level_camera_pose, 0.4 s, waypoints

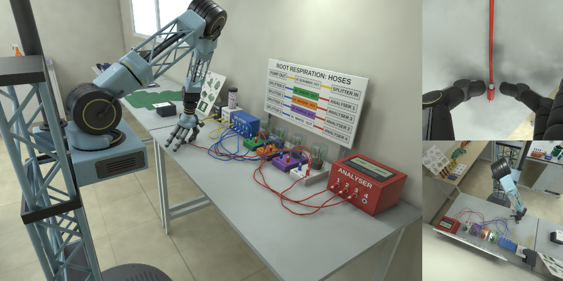R -131 648 1330, -10 100 2, -63 -5 -77, 22, tips 0 -23 158, 30 124 158, 0 22 160, -30 124 157. Base. Camera 659, 0 43 90, 100 0 0
R467662582490600502437495423022t500500500i500500500m500500500r500500500 B500500500

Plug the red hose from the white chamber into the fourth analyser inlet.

R467664582490600502436495423021t500499500i500502499
